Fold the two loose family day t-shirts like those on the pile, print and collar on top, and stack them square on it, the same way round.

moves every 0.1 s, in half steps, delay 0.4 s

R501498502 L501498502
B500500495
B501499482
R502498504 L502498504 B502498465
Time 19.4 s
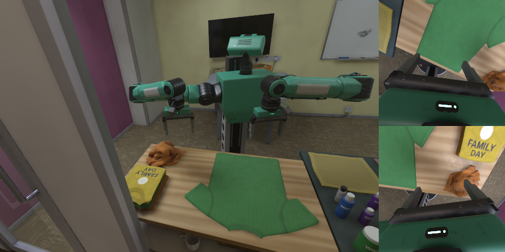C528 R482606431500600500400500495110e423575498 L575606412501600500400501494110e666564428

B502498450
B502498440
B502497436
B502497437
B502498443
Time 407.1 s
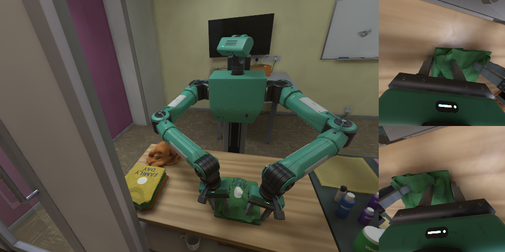C528 R520661369523597493407524527047e459600452 L552662359477597507407476528048e644601405

R504504503499500498500 L497504504
hold
R504504503499500498496 L497504504500500500495
R505504502 L497506504
R504504500501500497495 L496504502500500500496
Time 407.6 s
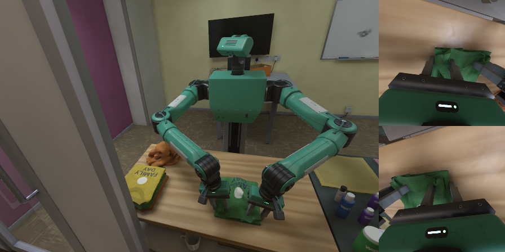C528 R521661369522597494407523528039e460600452 L551662360477597507407476528039e644601405

hold
R503504501500500500495 L496504502499500503495
hold
R503504501 L499504503500500500500
L499504503500500500497
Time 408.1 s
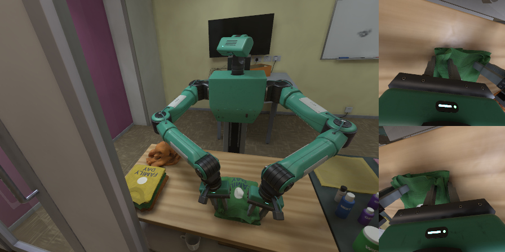C528 R521662369523597493407524528031e460601452 L551663360477597507407476527031e643601405

hold
L501506502
R503504501499498498495 L501506502499500498497
hold
R503504501
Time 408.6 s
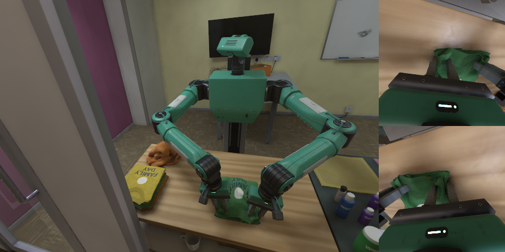C528 R521662369523597493407524528027e460601451 L550663360476597507407475527024e643602405

L501506502
R501506502500500500495 L501506502500500500495
R503506501
R500504500502500499494 L501508502499500498494
hold
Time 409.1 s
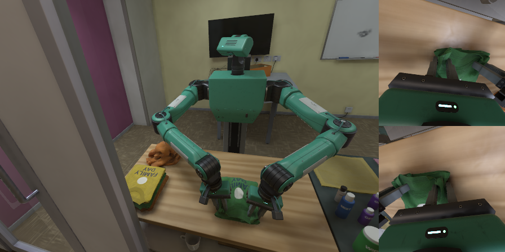C528 R522662369523597493407524527023e460601451 L550663360476597507407475527023e643601405

R499506503501500502493 L501508502501500497492
R499506503501500502493 L501508502501500497492
L503508501
hold
hold
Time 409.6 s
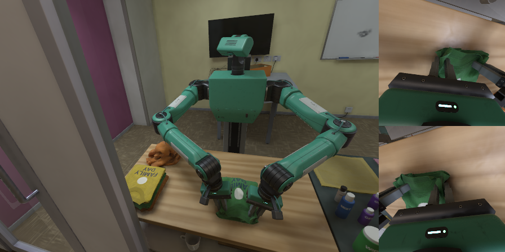C528 R523662368524597493407525527009e461601451 L550663360476597507407475527009e643602405

hold
L503506501
hold
hold
L503508501
hold
hold
hold
L503506501
hold
L503508501
hold
hold
hold
hold
L503506501
hold
L503508501
hold
hold
hold
hold
hold
hold
L503506501
hold
L503508501
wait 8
L503506501
hold
L503508501
hold
hold
hold
hold
hold
hold
hold
R498508501 L503506501
hold
L501508502
R497506504
hold
hold
